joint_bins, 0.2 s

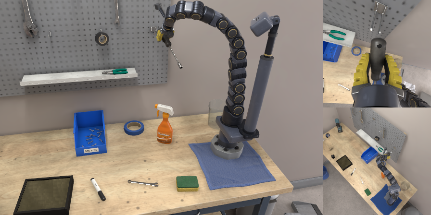R joints 6 3 -4 14 -39 36 -120, 313 -173 570, -4 -69 -72, -98 -13 17, 29. Camera 617 1021 972, -21 -82 -53, -97 23 3

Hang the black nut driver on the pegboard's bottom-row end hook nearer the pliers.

131 129 132 125 124 129 121 12
